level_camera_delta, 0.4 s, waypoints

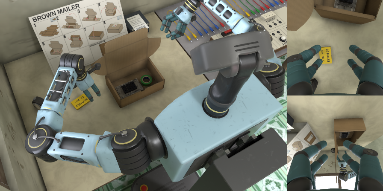R 142 900 873, -59 73 -36, 49 -4 -87, 34, tips 18 -25 131, 19 25 131, -19 25 131, -19 -26 131. L -198 986 608, 14 99 9, 62 -2 -79, 60, tips 19 38 131, 19 -38 131, -19 -38 131, -19 38 131. Base. Camera 1098, 3 86 51, 100 -3 0

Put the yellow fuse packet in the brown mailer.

R500500500500500500500t500500500i500500500m500500500r500500500 L439565501489490516507t500504500i500496500m500496500r500504500
